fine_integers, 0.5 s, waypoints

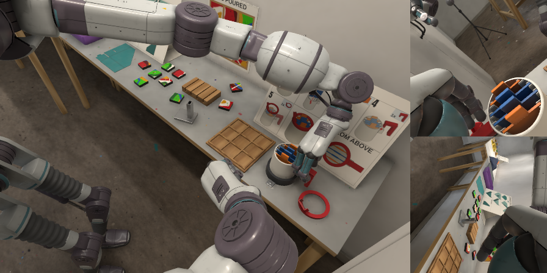R 620 -151 235, 50 51 -70, -66 75 8, 25, tips 21 26 153, 22 90 155, 9 55 93. L 856 -38 99, 11 -17 -98, 74 67 -4, 41, tips 21 -27 153, 34 -89 154, 10 -89 154. Base. Camera 526 -451 746, 3 65 -76, 100 -5 0
61984,-15129,23515,-8033,22551,4367,2543,2136,2626,15342,2222,8968,15531,885,5450,9256,85552,-3806,9938,11933,27151,-1694,4103,2126,-2724,15298,3380,-8879,15422,951,-8853,15420,0,0,0

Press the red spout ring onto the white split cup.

61986,-15128,23496,-8033,22553,4367,2538,2198,2698,15339,2218,8956,15528,883,5458,9275,85571,-3806,13305,11930,27150,-1697,4216,2138,-2598,15294,3378,-8951,15421,948,-8929,15417,-4,-19,4
